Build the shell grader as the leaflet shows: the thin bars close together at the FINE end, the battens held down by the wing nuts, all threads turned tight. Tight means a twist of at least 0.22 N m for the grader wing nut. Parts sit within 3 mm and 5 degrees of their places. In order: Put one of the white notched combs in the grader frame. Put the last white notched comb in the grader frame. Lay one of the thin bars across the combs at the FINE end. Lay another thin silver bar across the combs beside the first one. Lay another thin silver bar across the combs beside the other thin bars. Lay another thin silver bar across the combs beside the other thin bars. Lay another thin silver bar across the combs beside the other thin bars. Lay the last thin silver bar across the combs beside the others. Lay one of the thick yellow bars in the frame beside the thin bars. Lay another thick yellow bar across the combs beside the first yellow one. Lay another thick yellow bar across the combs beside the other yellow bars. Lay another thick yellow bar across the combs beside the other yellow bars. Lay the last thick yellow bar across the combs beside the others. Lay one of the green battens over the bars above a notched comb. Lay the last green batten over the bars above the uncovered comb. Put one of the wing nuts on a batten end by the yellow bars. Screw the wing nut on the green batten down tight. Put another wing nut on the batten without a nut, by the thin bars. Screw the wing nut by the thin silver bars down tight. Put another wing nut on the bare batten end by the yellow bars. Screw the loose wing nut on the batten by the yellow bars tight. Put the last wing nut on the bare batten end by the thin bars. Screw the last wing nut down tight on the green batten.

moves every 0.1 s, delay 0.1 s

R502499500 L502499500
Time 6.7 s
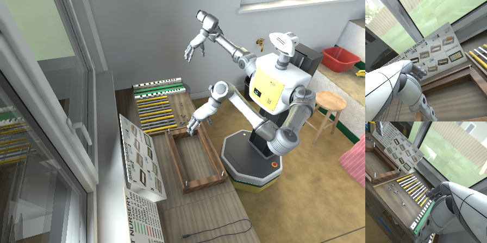C546 R524690578500600500413500451104t509490633i525612635m507613635r489613631e563687660 L521705438500600500587500549104t509510633i525388635m507387635r489387631e609685397

Li499500500m500502500
Li497500500m499521498r499511501
Li494500500m498547484r499545493
Li493500500m500558458r500563468
Lm501540454r501552444
Lm502516468r502523451
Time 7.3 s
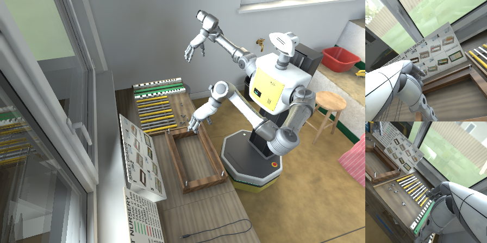C546 R524690578500600500413500451104t509490633i525612635m507613635r489613631e563687660 L521705438501600500587500549077t509510633i518388634m505446605r487445611e609685397

Lm501504488
Lm500501493r500500492
Lm500500495
R501497499 L501497499
R501492499e500492500 L501492499e499494501
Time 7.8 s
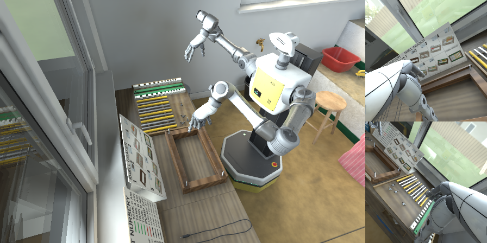C546 R524690578500600500413500451104t509490633i525612635m507613635r489613631e563686660 L521705438501600500587500549073t509510633i517389635m506453581r489457572e609685397

R502485500e500485500 L502486500e499487501
R502479500e500479500 L502479500e499481500
R502474500e500475500 L502474500e499477501
R502473500e500474499 L501473500e498476501
R502474500e500475499 L501475499e499477501
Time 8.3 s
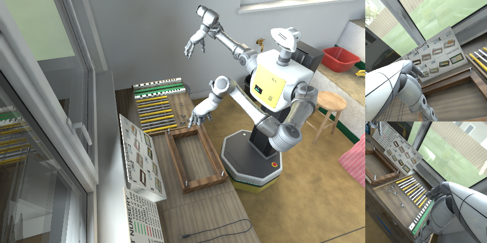C546 R524680578500600500413500451104t509490633i525612635m507613635r489613631e563676660 L521695438500600500587500549073t509510633i517389635m507453580r489457572e609674397

R501478499e500478500 L501478499e499481501
R501481499e500481500 L502481499e499483500
R502481500e500481500 L502481500e499482500
R502479500e500479500 L502479500e499480500
R502478500e500477500 L502477500e499479501
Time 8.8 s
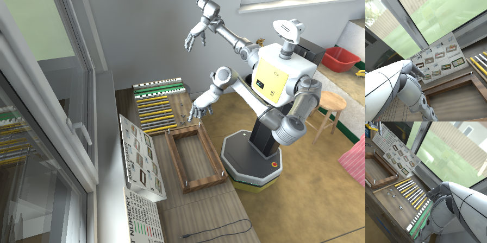C546 R523670578500600500413500451104t509490633i525612635m507613635r489613631e563667660 L521685438501600500587500549073t509510633i517389635m507453580r489457572e609666397

R502476500e500476500 L502476500e499478501
R502476500e500476500 L502477500e499478501
R502476499e500476500 L501477500e499478501
R502480499e500479500 L501480499e499481501
R501485500e500484501 L502485499e500485500
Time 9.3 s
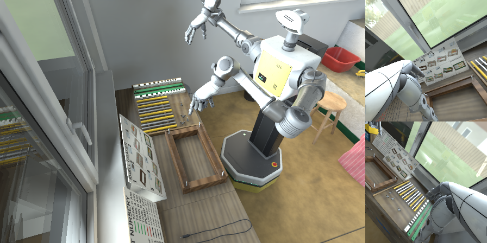C546 R524656578500600500413500451104t509490633i525612635m507613635r489613631e563653660 L521672438500600500587500549073t509510633i517389635m507453580r489457572e609652397

R501492500 L502492499e499492500
Le498497501
hold
hold
hold
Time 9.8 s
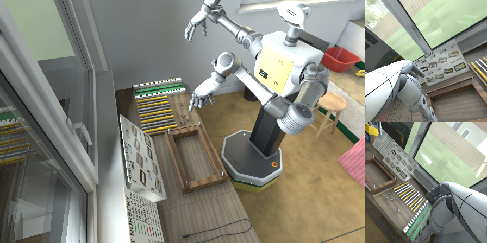C546 R523654578500600500413500451104t509490633i525612635m507613635r489613631e563651660 L521670438501600500587500549073t509510633i517389635m507453580r489457572e609650397

L502498500
B500497499
B501490497
B502480494
B502470491
B502461489
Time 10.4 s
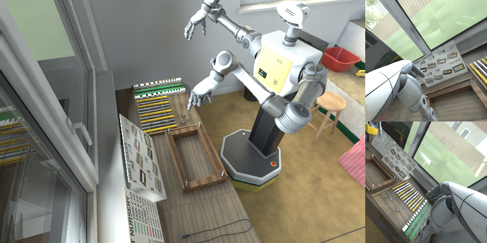C546 R522653581500600500412500452104t509490633i525612635m507613635r489613631e561651664 L518670441500600500588500548073t509510633i517389635m507453580r489457572e605650401

B503454487
B503448485
B503443483
B504439482
B504436481
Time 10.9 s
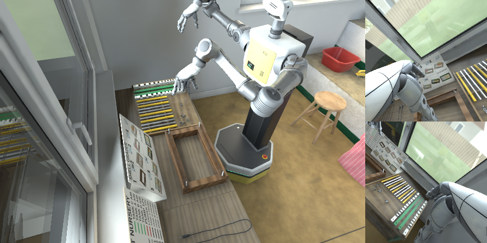C546 R510654614500600500410500457104t509490633i525612635m507613635r489613631e553651698 L497670475500600500590500543073t509510633i517389635m507453580r489457572e580649432

B504435481
B504437482
B503440482
B503444483
B503449485
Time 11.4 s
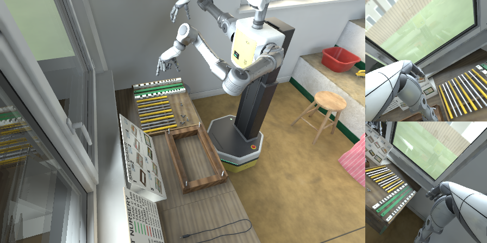C546 R497654653501600500407500464104t509490633i525612635m507613635r489613631e547651732 L476670515501600500593499537073t509510633i517389635m507453580r489457572e556650465

B503455487
B502463489
B502472492
B502482495
B501492498
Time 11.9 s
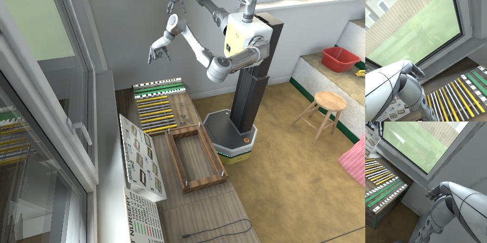C546 R492654677501600499405500467104t509490633i525612635m507613635r489613631e545650751 L464670539501600499594500533073t509510633i517389635m507453580r489457572e544650484

hold
B500499499
B500498499
B500497499
B500496499
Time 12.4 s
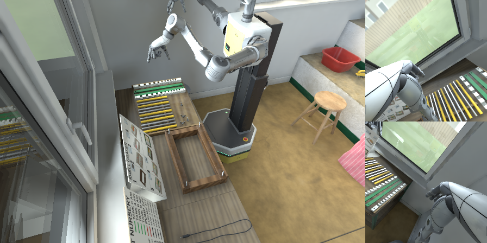C546 R492654678500600500405500468104t509490633i525612635m507613635r489613631e545651753 L464670540500600500595500533073t509510633i517389635m507453580r489457572e543649486

B500495499
B501494499
B501494498
B501493498
B500492498
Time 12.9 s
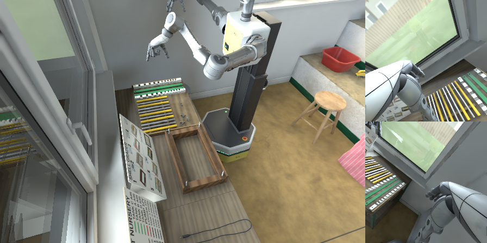C546 R491654681500600500405500468104t509490633i525612635m507613635r489613631e544651755 L462670544500600500595500532073t509510633i517389635m507453580r489457572e542649488

B500491497
B501491497
B501491497
B501490497
B501489497
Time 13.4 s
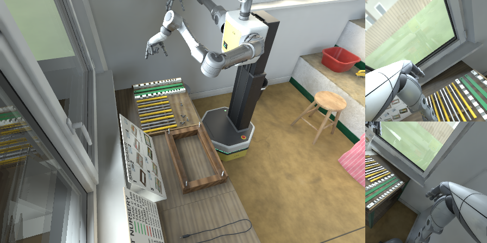C546 R489654688500600500405500469104t509490633i525612635m507613635r489613631e544651761 L459670551501600500595500531073t509510633i517389635m507453580r489457572e538650494

B501489497
B500489497
B500489497
B501489497
B501489497
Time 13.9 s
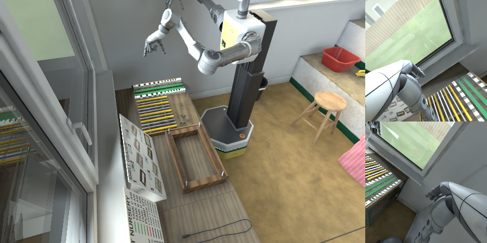C546 R488654694500600500405500470104t509490633i525612635m507613635r489613631e544651766 L457670557501600500595500530073t509510633i517389635m507453580r489457572e535649499

B501489497
B501490497
B501490497
B501490497
B500491497
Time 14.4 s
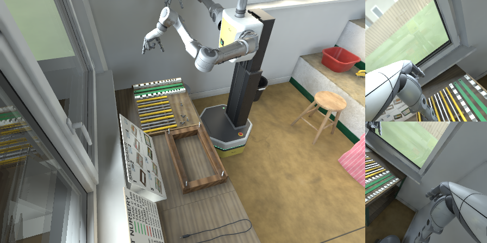C546 R487654701500600500404500471104t509490633i525612635m507613635r489613631e543651773 L454670565501600500596500529073t509510633i517389635m507453580r489457572e531649507

B500492497
B501492498
B501492498
B500493498
B500494498
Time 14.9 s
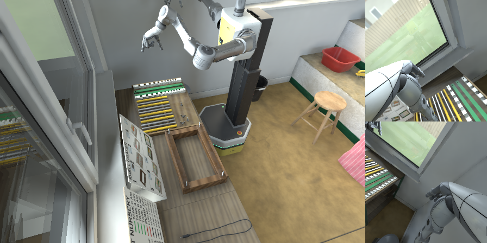C546 R486654706500600500404500472104t509490633i525612635m507613635r489613631e543651778 L452670570501600500596500528073t509510633i517389635m507453580r489457572e528650511

B501495498
B501496499
B500497499
B500498499
hold
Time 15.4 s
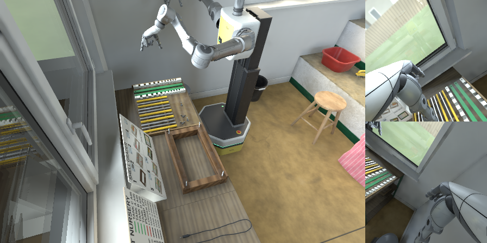C546 R485654709500600500404500473104t509490633i525612635m507613635r489613631e543651780 L450670573501600500596500527073t509510633i517389635m507453580r489457572e527650513

hold
hold
hold
hold
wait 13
R498499497500500501500 L502503499500498500500t501496501i500503501
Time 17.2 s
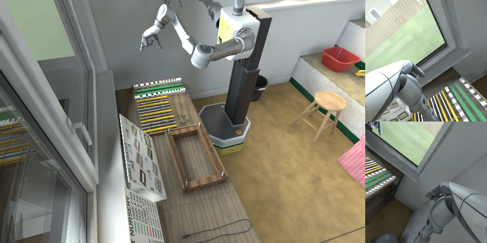C546 R485654709500600500404500473104t509490633i525612635m507613635r489613631e543651780 L450670573500600500596500527073t509510633i517389635m507453580r489457572e527649513

R492498493499501503500 L502508500500495500500t501492501i499506501
R483497487498502506500 L502516500500490500500t502490500i500509500
R475497482497503508500 L503523500500486500500t502490500i500510500
R468496478496503510500 L503528500500483500500t502490500i500509500e494502507
R464496475495504511500 L503530500500481500500t502490500i500509500e496490506
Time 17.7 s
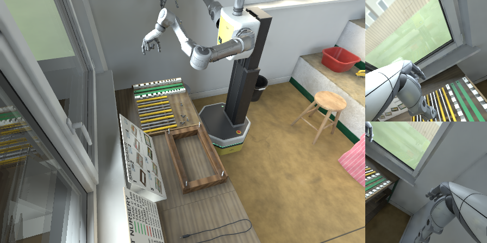C546 R474653702490599497403489476104t509490633i525612635m507613635r489613631e542642778 L451680574501600500589499546052t511496634i517403636m507453580r489457572e525653515

R463496474495504512500 L504530501500481501500t502490500i500510500e495486508
R462496474495504513500 L504531501500481500500t502489500i500510499e494488509
R462495474494504513500 L504531500500481500500t502490500i500510500e492488512
R462496474494504513500 L503531500500481500500t502491500i500510500e491488514
R465496476495504512500 L503531500500481500500t501492500i500510500e490489516
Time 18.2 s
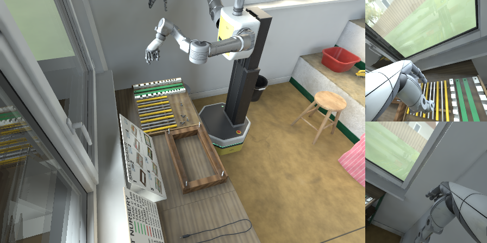C546 R451651689469595491406468485104t509490633i525612635m507613635r489613631e543616768 L452697574500600500567500574028t514480634i517419636m507453580r489457572e522646520

R471497479496503511500 L503530500500481500500t501493500i500505500e488492519
R480497485496502508500 L504530501500481500500t500498500e488499518
R489498491497501505500 L504531501500481500500t500493499i501512498m500500499r500500498e487500520
R496498496 L504531502500481500500t500501500i500502500m500500501r500500499e488507518
R500498499 L503530502500481500500t500499500i499500500m500500501e487514519
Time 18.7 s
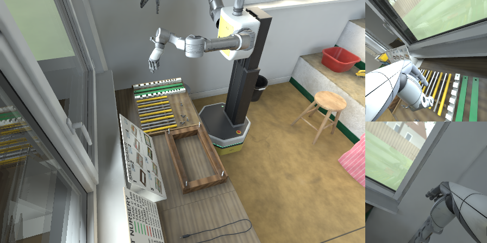C546 R440650683459590488410458490104t509490633i525612635m507613635r489613631e540604757 L453714575500600500537500593014t515472634i517430635m507453580r489457571e517645530

L504531500500481500500t501489498i501509498m500500499r500500499e488512519
L503530500499481500500t500500501i499499500m500500499r500500501e488510521
L503530500499481500500t500502501e489518519
L504531501500481500500m500500501e491523516
L504532501500481500500
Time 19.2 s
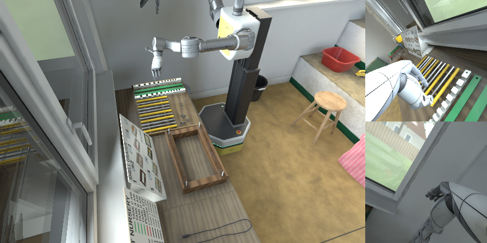C546 R440650683458590488410457490104t509490633i525612635m507613635r489613631e540604757 L454731575500600500501500600016t515472634i516427635m507453580r489457571e511653539

R502499499 L503532501500482500500i500499500
L504533501500485501500
L505534501500488501500
L506535502500492500500
L507532502500496500500
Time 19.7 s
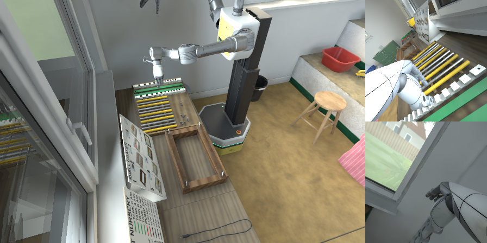C546 R440650683458590488410457490104t509490633i525612635m507613635r489613631e540604757 L456748576500600500477500597017t515473634i516427635m507453580r489457572e510664544

L506525501
L504517501e500509505
L503508501
L502501500
hold
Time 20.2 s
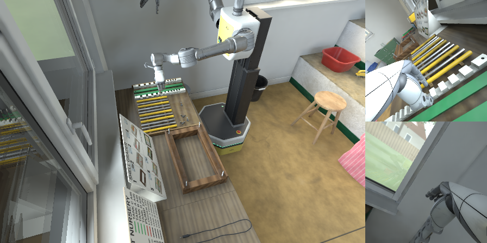C546 R440650683458590488410457490104t509490633i525612635m507613635r489613631e540604757 L457758577500600500475500597017t515473634i516427635m507453580r489457572e509672547

hold
L501499499
hold
R503498499
L502498499
R503498499
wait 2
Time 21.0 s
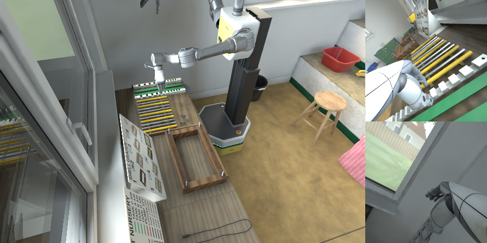C546 R441650682458590488410457490104t509490633i525612635m507613635r489613631e540604758 L458757577500600500475500597017t515473634i516427635m507453580r489457572e510672546

L501503499500499500500
L501508498
L501511498
L501511499501500501500
L501510500
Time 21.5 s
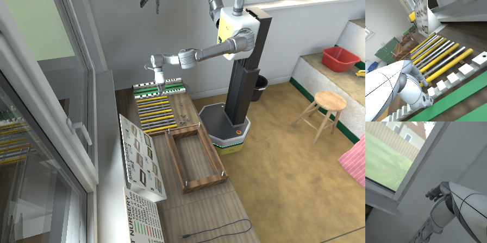C546 R440650682458590488410457490104t509490633i525612635m507613635r489613631e540604757 L457762576500600500474500597017t515473634i516427635m507453580r489457572e510675547

L501508499
L501504500500500500500
hold
hold
Lt501498500i500501500
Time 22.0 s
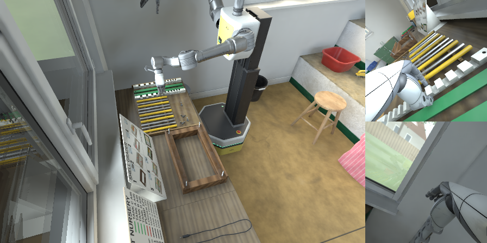C546 R441650682458590488410457490104t509490633i525612635m507613635r489613631e540604758 L457764576500600500474500597016t515472634i516427635m507453580r489457572e510676548

L501499499t501494500i500504500
hold
Lt501495500i500504500
Lt500501500i500504500
Lt501493498i501507498
Lt502476492i503522492m500500497r500500497
Lt505461483i507534484
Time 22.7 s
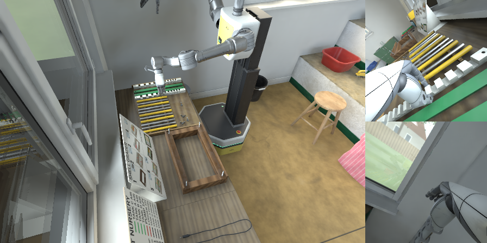C546 R441650682458590488410457490104t509490633i525612635m507613635r489613631e540604757 L457764576500600500474500597009t516468634i517431635m507453580r489457571e510676548

Lt505458479i507537480m500500496r500500497
Lt505459479i508538480m500500497r500500497
Lt505459480m500500497r500500497
Lt505460480m500500497r500500497
Lt505460480i508539479m500500497r500499497
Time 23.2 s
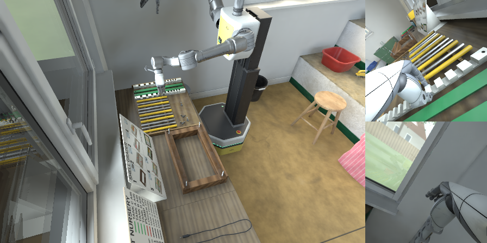C546 R441650682458590488410457490104t509490633i525612635m507613635r489613631e540604758 L457764576500600500474500597006t516465634i517432635m507453575r489457566e510676548

Lt505460480m500500497r500499497
L502493499t505460480m500500497r500499497
L502485499t505460480m500500497r500499497
L502476498t505460480m500500497
L504467495t505460480m500499498r500499499
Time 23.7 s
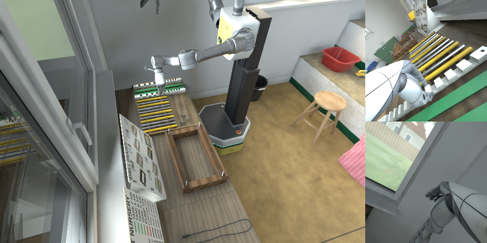C546 R440650682458590488410457490104t509490633i525612635m507613635r489613631e540604758 L457760576500600500474500597007t516465634i516432635m507453570r489455561e510673546

L506457491t505460480m500499498r500498499e501469487
L509450487t505460480e502452486
L515452479500504500500t505460480e508453478
L521459471500508499500t505460480e517461467
L526473461500511498500t505460480
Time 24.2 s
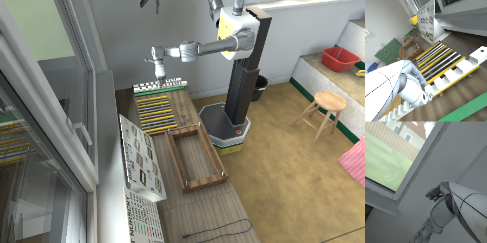C546 R440650683458590488410457490104t509490633i525612635m507613635r489613631e540604757 L461740571499600500476499597007t516465634i516432635m507452567r489453560e512656537

L530486454500514499500t505460480
L532495452500516499500t505460480
L532498452499517499500t504460480
L532498453499517499500t504460480
L533499453500517499500t504460480
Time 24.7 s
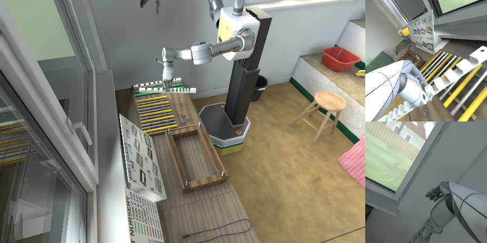C546 R441650682458590488410457490104t509490633i525612635m507613635r489613631e540604758 L476733545500600500506500600007t516465634i516432635m507452567r489453560e533645507

L533499452500516499500t504460480
L532498452500516500500t504460480
L532499452500517500500t504460480
L532499452500517500500t504460480
L532499453499516500500t504460480e564493477
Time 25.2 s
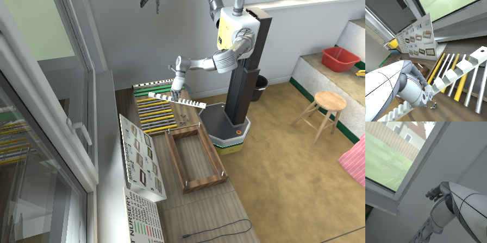C546 R441650682458590488410457490104t509490633i525612635m507613635r489613631e540604758 L492733519501600500537500593007t516465634i516432635m507452567r489453560e564643487

L532498453499516500500t504460480e563491484
L532498454500517500500t504460480e565492489
L532498453500517500500t504460480e566493493
L530498455500515500500t504460480e558493498
L527499460500513500500t504460480
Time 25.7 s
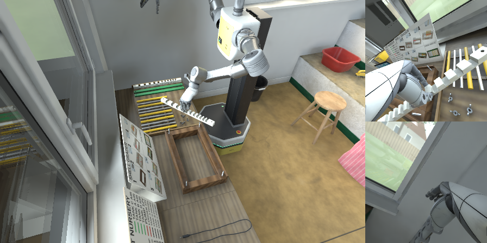C546 R441650682458590488410457490104t509490633i525612635m507613635r489613631e540604757 L508732493502600498563500577007t516465634i516432635m507452567r489453560e598639481

L519499472500510501500t504460480
L512498483500506501500t504460480
L505498492500503500500t504460480
Lt504460480
Lt504460480
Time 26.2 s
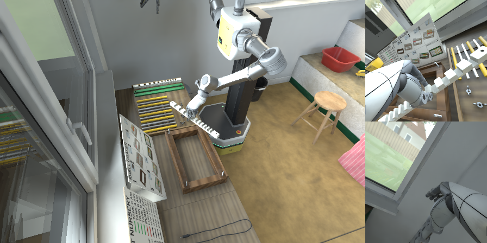C546 R441650682458590488410457490104t509490633i525612635m507613635r489613631e540603757 L515733482502600498574500568007t516465634i516432635m507452567r489453560e608637481

Lt504460480
Lt504460480
Lt504460480
L501498502t504460480
R501499501 Lt504460480
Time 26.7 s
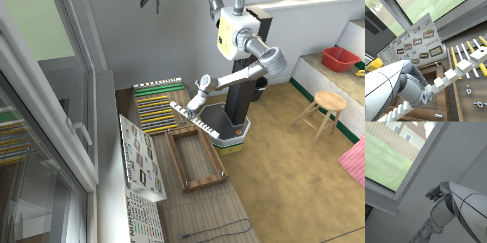C546 R441650682458590488410457490104t509490633i525612635m507613635r489613631e540604757 L515733482502600498573500568007t516465634i516432635m507452567r489453560e608637481

Lt504460480
L501499501t504460480
Lt504460480
Lt503460480
Lt503460480
Lt503460480e501506499
Lt503460480e504511498
